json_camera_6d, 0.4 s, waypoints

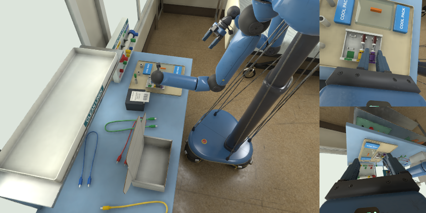R 315 -418 1286, -56 63 53, 35 76 -54, 78. L 6 -161 1298, 9 -1 100, 98 15 -8, 23. Base. Camera 1860, 1 -58 -81
{"right": {"position": [0.315, -0.418, 1.286], "rotation": [0.751, 0.119, 0.649, 0.349, 0.764, -0.543], "gripper": 0.078}, "left": {"position": [0.006, -0.161, 1.298], "rotation": [0.152, -0.988, -0.018, 0.985, 0.153, -0.084], "gripper": 0.023}, "base": [0.000, 0.000, 0.000]}

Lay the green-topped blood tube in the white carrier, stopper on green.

{"right": {"position": [0.315, -0.418, 1.286], "rotation": [0.751, 0.119, 0.650, 0.349, 0.764, -0.543], "gripper": 0.078}, "left": {"position": [-0.026, -0.181, 1.299], "rotation": [0.369, -0.851, 0.373, 0.926, 0.370, -0.072], "gripper": 0.026}, "base": [0.000, 0.000, 0.000]}
